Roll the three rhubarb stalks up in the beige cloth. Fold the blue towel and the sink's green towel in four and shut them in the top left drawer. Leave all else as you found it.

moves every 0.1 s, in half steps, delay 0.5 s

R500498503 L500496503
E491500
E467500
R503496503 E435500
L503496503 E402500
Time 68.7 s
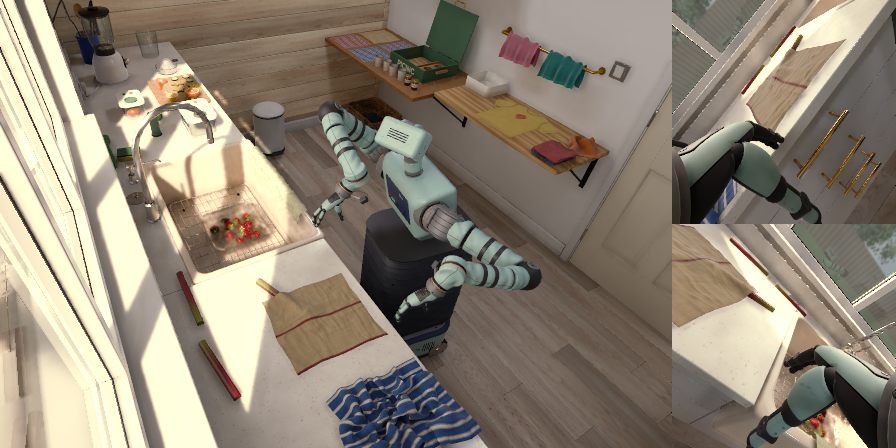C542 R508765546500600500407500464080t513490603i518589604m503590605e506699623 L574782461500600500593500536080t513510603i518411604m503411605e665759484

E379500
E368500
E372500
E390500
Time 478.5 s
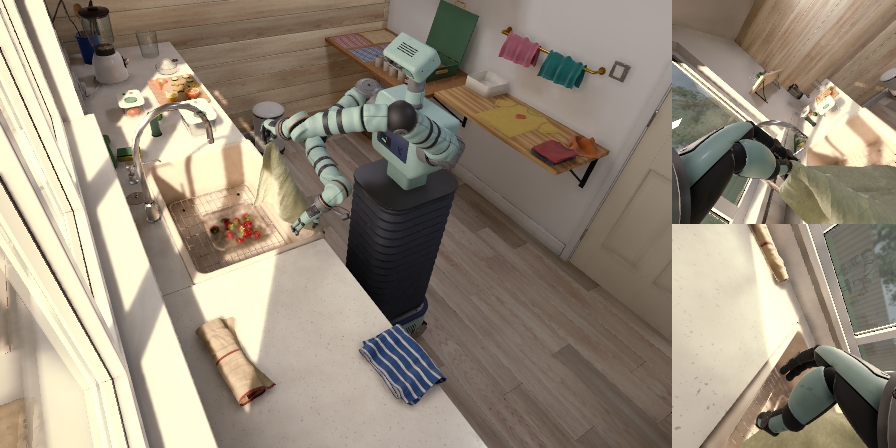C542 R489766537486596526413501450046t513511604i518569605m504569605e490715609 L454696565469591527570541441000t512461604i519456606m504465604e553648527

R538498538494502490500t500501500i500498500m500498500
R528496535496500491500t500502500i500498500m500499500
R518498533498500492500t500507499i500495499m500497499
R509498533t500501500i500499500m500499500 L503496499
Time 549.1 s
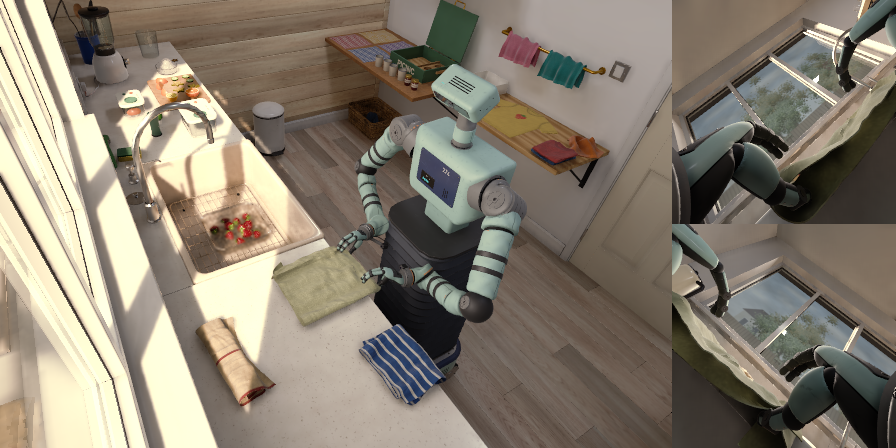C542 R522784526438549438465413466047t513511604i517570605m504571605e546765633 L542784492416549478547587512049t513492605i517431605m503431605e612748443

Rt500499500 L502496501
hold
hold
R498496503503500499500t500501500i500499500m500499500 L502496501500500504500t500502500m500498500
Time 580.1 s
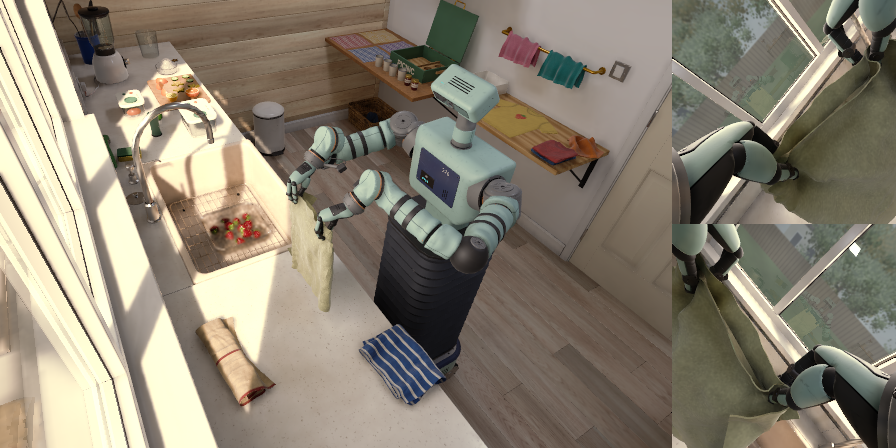C542 R480711507484598486425479438000t513532605i519541605m507541606e502721584 L501710470480598493592521533000t512467605i517458605m505460605e589689436

R482510494 L481510493501500503500
R484510495499500502500 L485510494
R489510496 L490508497499500502500
R495508497 L495508497
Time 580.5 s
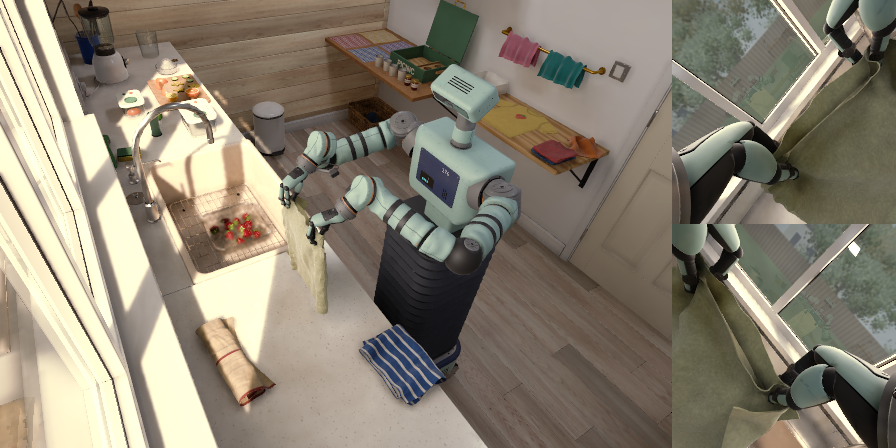C542 R474713504483597486425478438000t513532605i519541605m507541606e502722583 L495713467479597492592523532000t512467605i517458605m505460605e587692438

R503506499 L501508498
R507506500 L507506500
R512506500 L514506499
R517506499 L517506499
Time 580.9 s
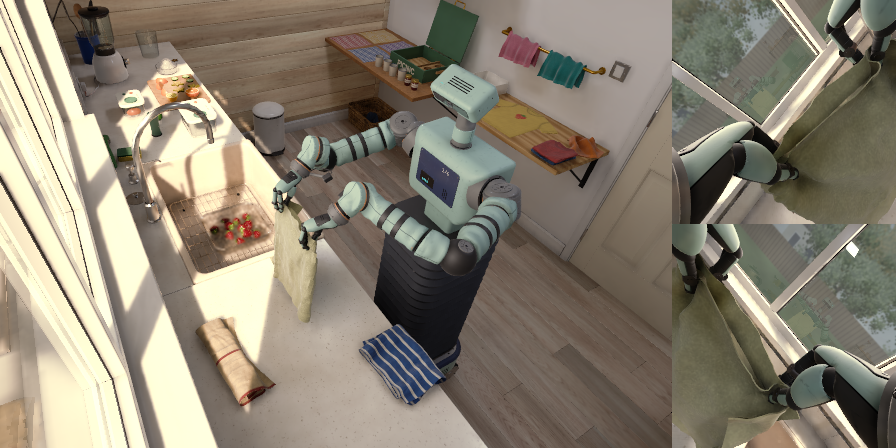C542 R469717503482597485425476438000t513532605i519541605m507541606e503724583 L491716466478597492592523532000t512467605i517458605m505460605e585694439

R520506498 L518506497
R520504498501500498500 L521506496501500498500
R521504496 L523504497
R523504497501500498500 L522504499501500498500
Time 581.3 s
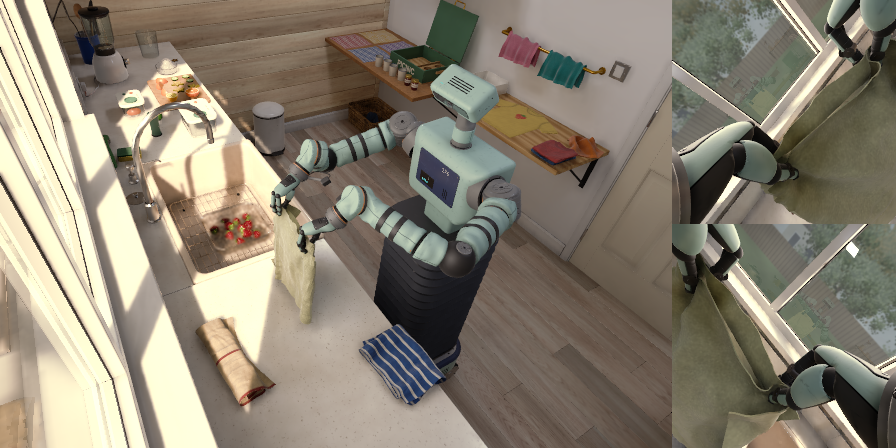C542 R469719502481597485425476438000t513532605i519541605m507541606e503725584 L491719465478597492592524532000t512467605i517458605m505460605e586696438

R522506499 L522504499
R522506499501500498500 L523504497499500497500
R524504498502500497500 L524506498500500496500
R526504499 L526506499502500497500
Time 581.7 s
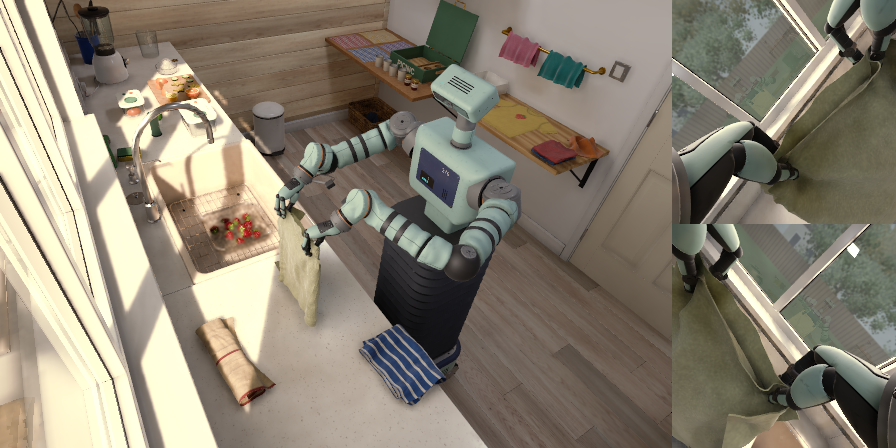C542 R473721501482597485425477438000t513532605i519541605m507541606e504727583 L495721464478597492592523533000t512467605i517458605m505460605e589697436

R527504497504500498500 L527504497502500497500
R529504498e508510486 L526504499500500496500
R528504500502500497500 L526504499500500496500
R527504502503500495500 L528504500502500497500
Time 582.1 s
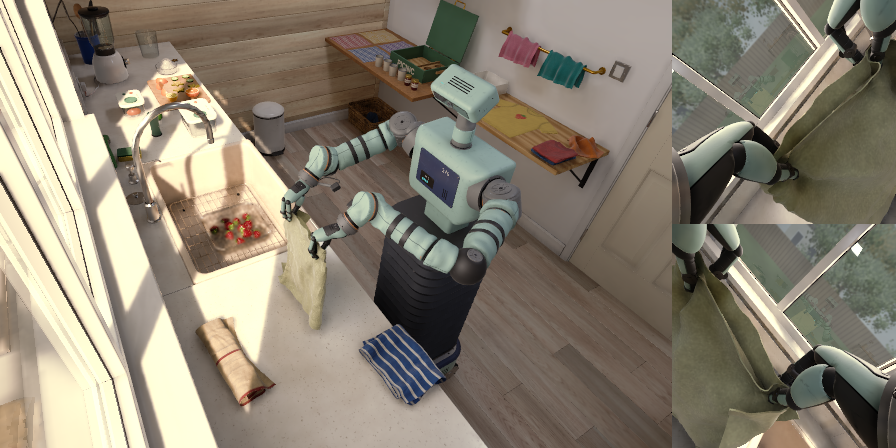C542 R478723501483598486425478438000t513532605i519541605m507541606e505728582 L499722463480598492592522532000t512467605i517458605m505460605e593697434

R527506502 L527504502502500497500
R526506504504500498500 L526506504501500494500
R525506505505500496500 L525506505501500494500
R525506505503500495500 L525508505502500497500
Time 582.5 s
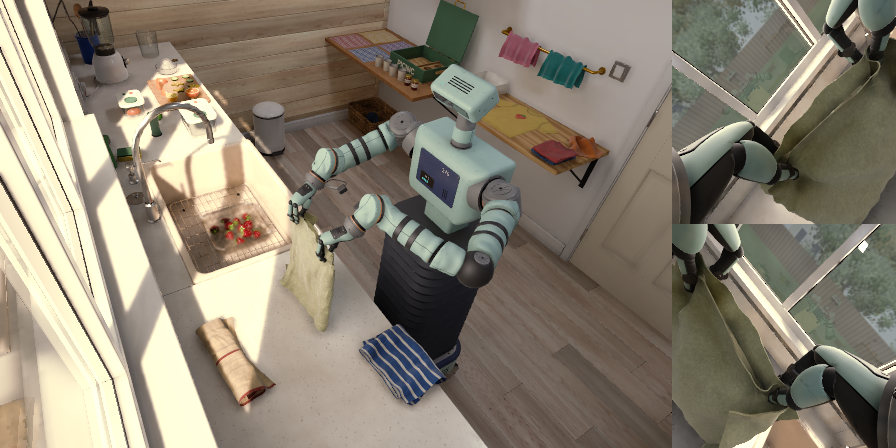C542 R484724500485598488425481437000t513532605i519541605m507541606e506730580 L505724463482598493593519533000t512467605i517458605m505460605e596697432

R525508508501500494500 L524510507503500495500
R525510508503500495500 L525510508503500495500
R525512508503500495500 L527510509503500495500
R527512509501500494500 L527510509503500495500
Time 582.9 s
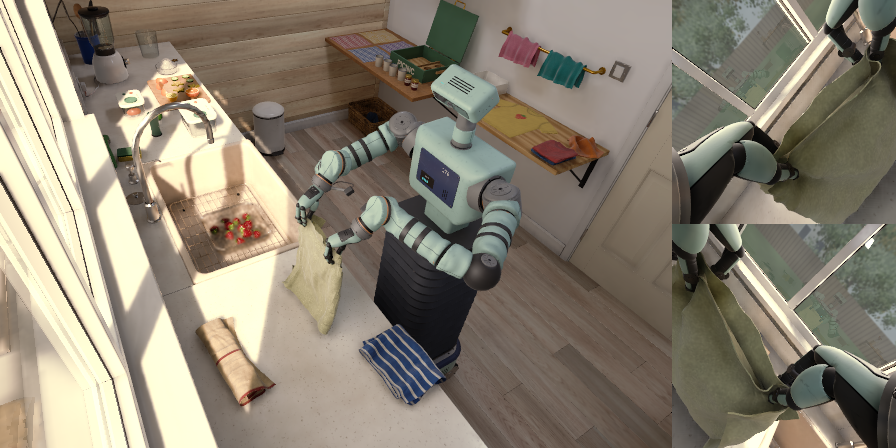C542 R489726500488599491424485437000t513532605i519541605m507541606e507731579 L511726463486599495593515533000t512467605i517458605m505460605e600696430

R526512511501500494500 L525510508504500493500
R524510510503500495500 L524510510504500493500
R523508509503500495500 L523510509503500495500
R521508508503500495500 L521510508505500496500
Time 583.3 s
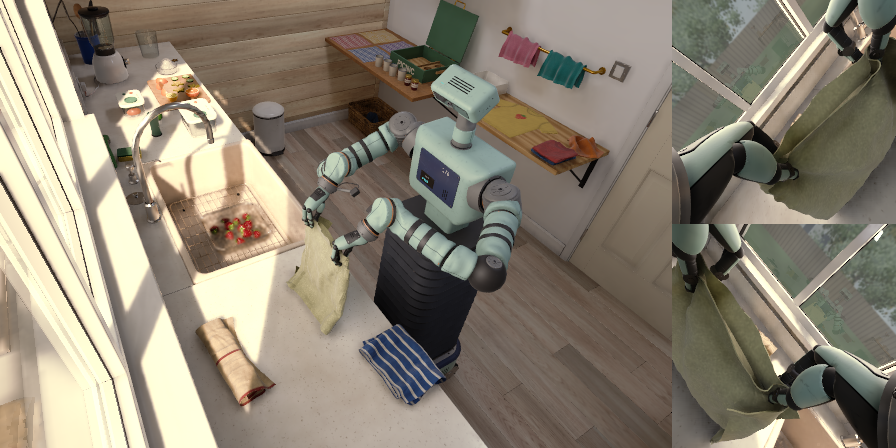C542 R495729501492599492423489437000t513532605i519541605m507541606e508733579 L516729464489599497594512533000t512467605i517458605m505460605e603697429

R518508508501500494500 L519506507
R515506506500500496500 L515504506502500497500
R509502505 L509502505
R504498505501500498500
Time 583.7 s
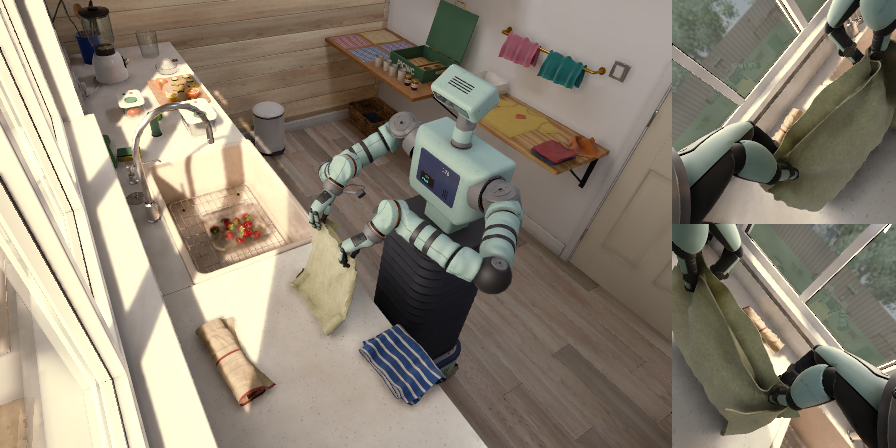C542 R500732503496600494423493437000t513532605i519541605m507541606e509735579 L521732466493600500594506534000t512467605i517458605m505460605e606697428

hold
hold
hold
hold
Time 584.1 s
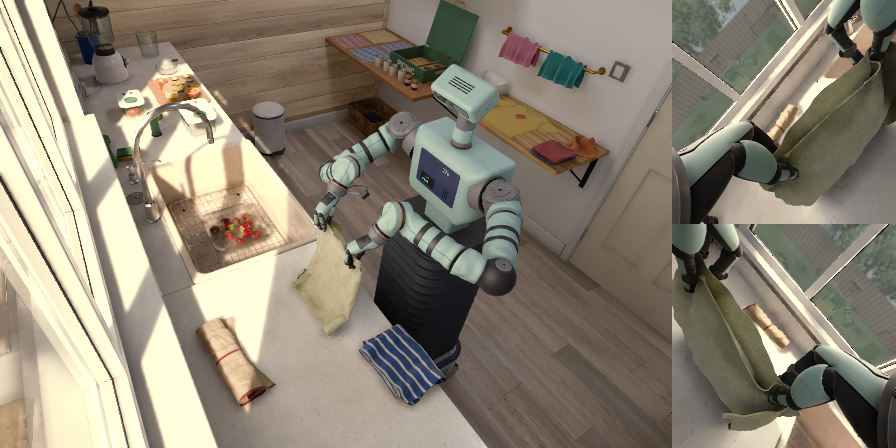C542 R504734504499600495423496436000t513532605i519541605m507541606e509735580 L525734467496600502594503534000t512467605i517458605m505460605e607697427

hold
hold
hold
R487482499498500503500 L486482501498500503500
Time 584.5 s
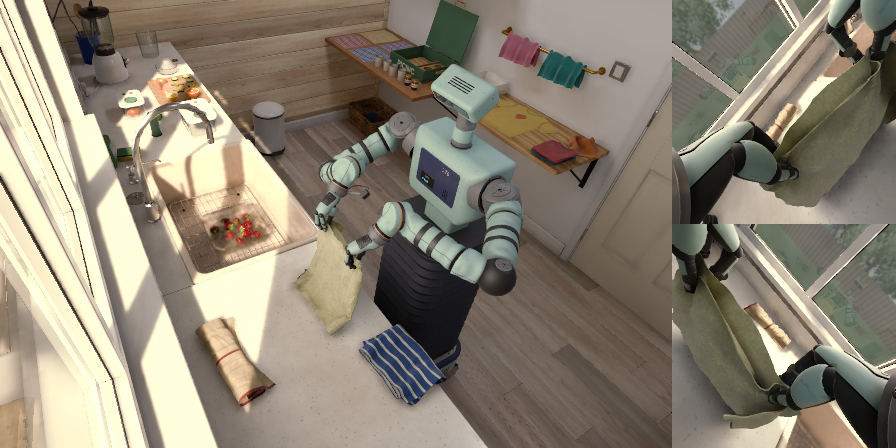C542 R504734504500600495423497436000t513532605i519541605m507541606e509735580 L525734467496600502594503534000t512467605i517458605m505460605e607697427

R469468498498500508500 L470468499496500507500
R460458497497500510500 L461458495493500508500
R455454497495500509500e494482490 L454452496493500508500
R451454497495500509500 L451452497495500509500
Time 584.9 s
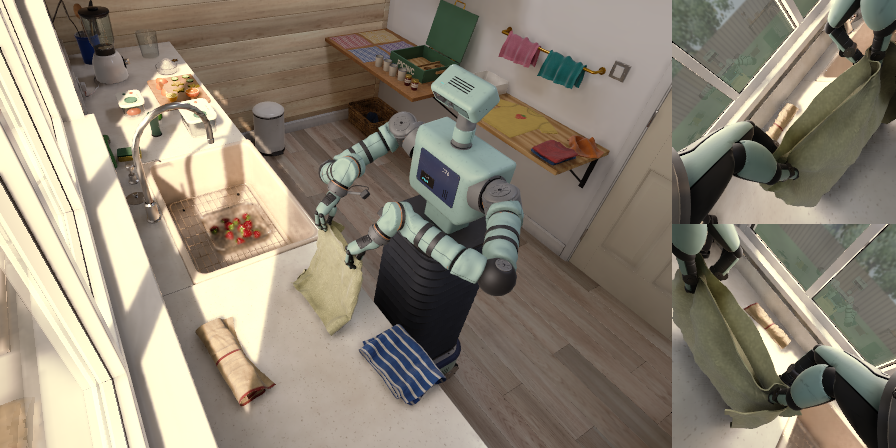C542 R504734504500600495423497436000t513532605i519541605m507541606e509735580 L525734467496600502594503534000t512467605i517458605m505460605e607697427

R450454498496500511500 L451456497494500510500
R449462500496500511500 L450464498494500510500
R450470503495500509500 L448472502495500509500
R445480507494500506500 L445480507495500509500
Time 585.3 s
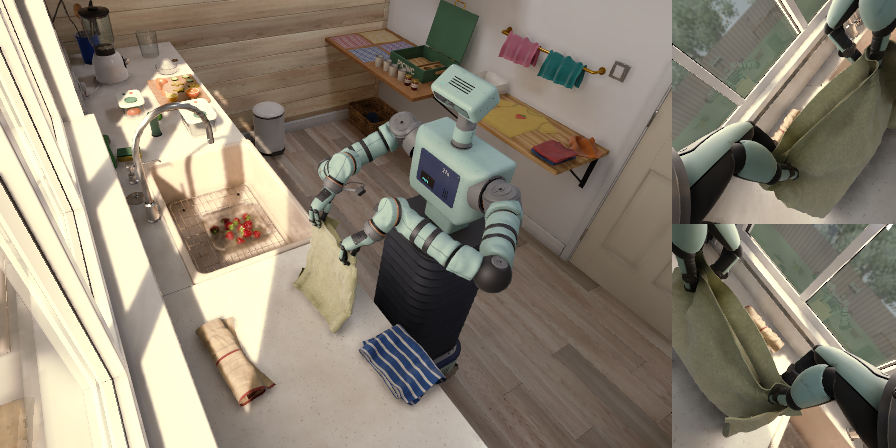C542 R496728503495600493423492436000t513532605i519541605m507541606e507731579 L518727466492600499594508534000t512467605i517458605m505460605e601694429

R440488511494500506500 L442486512498500508500
R434490517493500508500 L435490515498500508500
R431490522495502509500 L429492521497500510500
R429492526496502507500 L429492526497500510500
